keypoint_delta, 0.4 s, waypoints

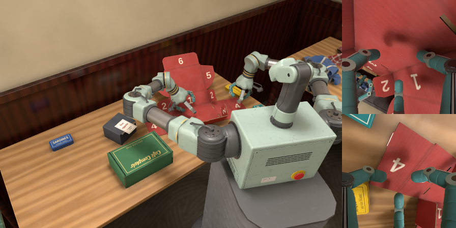R 368 971 1199, -20 98 -7, -92 -21 -33, 45, tips 0 -31 133, 26 15 133, -26 15 133. L 102 976 1137, 56 82 12, -83 55 9, 73, tips 0 43 146, 39 -23 147, -39 -23 147. Base. Camera 1796, 0 67 74, 100 0 0

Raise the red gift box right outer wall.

R516519506501501501493497499t500500500i501500500m499500500 L500514498494508495513490495t500520501i499500500m500500500 B500500500
